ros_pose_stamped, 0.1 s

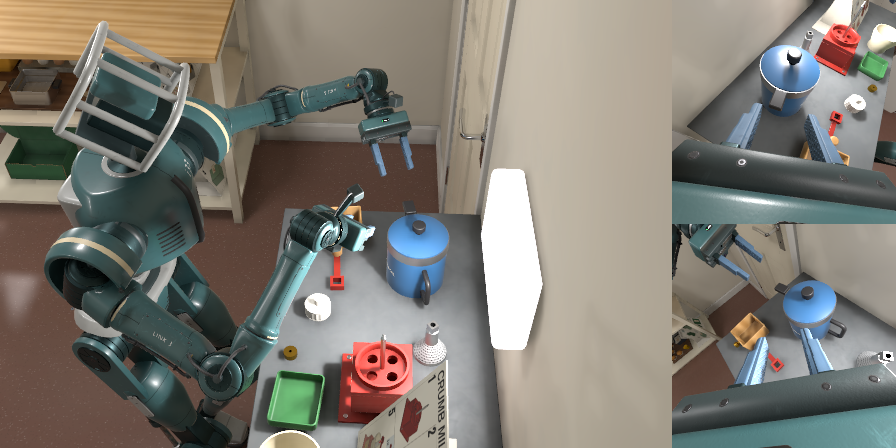R 484 66 274, 20 76 -62, 95 -30 -6, 42. L 498 332 210, 47 -64 -61, -82 -57 -3, 56. Base. Camera 777 -978 1373, -22 67 -71, 96 29 -2
right_pose: {position: {x: 0.4836, y: 0.0658, z: 0.2744}, orientation: {x: -0.733, y: -0.523, z: -0.335, w: 0.278}}
right_gripper: {position: 0.0417}
left_pose: {position: {x: 0.4976, y: 0.3322, z: 0.2097}, orientation: {x: 0.793, y: -0.420, z: 0.396, w: 0.193}}
left_gripper: {position: 0.0555}
base: {forward: 0.0000, left: 0.0000, turn_left: 0.000}

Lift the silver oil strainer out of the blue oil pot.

right_pose: {position: {x: 0.5084, y: 0.0875, z: 0.2572}, orientation: {x: -0.769, y: -0.504, z: -0.324, w: 0.223}}
left_pose: {position: {x: 0.5208, y: 0.3144, z: 0.1825}, orientation: {x: 0.792, y: -0.459, z: 0.348, w: 0.200}}
base: {forward: -0.0003, left: -0.0002, turn_left: 0.000}
